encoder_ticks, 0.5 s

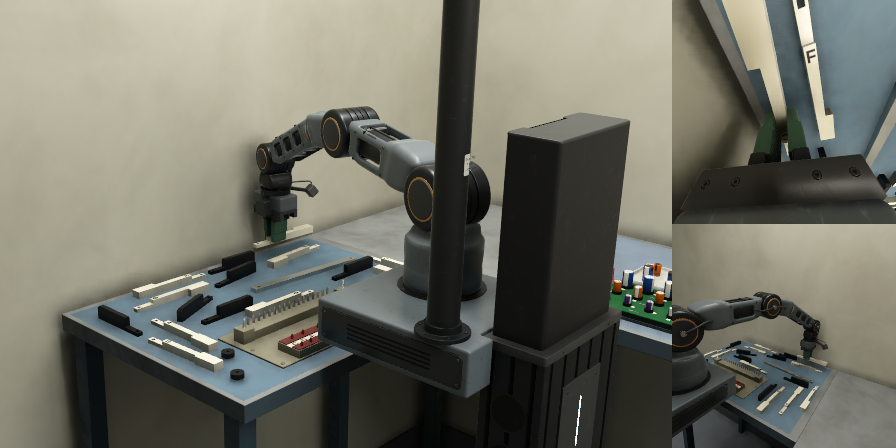R joints 17 74 43 0 63 -104, 662 -181 50, 1 0 -100, -100 5 -1, 12. Torso joints 589. Base. Camera -816 1280 735, 63 -72 -30, -75 -67 2
2238,2887,2535,2047,2765,870,12,589,0,0,2048

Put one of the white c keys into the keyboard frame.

2095,2649,2929,2045,2613,1260,0,589,0,0,2048
